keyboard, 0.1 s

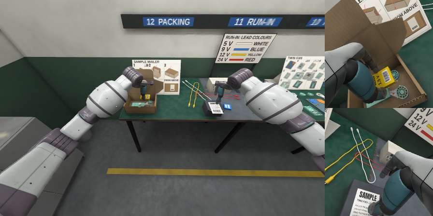R 400 518 610, 0 100 -1, 22 1 98, 52, tips 21 9 153, 21 108 155, 9 54 92. L -134 521 630, 0 100 -1, -1 -1 -100, 26, tips 22 -28 153, 22 -93 154, 9 -56 78. Base. Head 0 46. Camera 646, 0 72 70, 100 0 0

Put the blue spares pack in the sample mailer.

R> d23 f3 w3 e1 L> x15
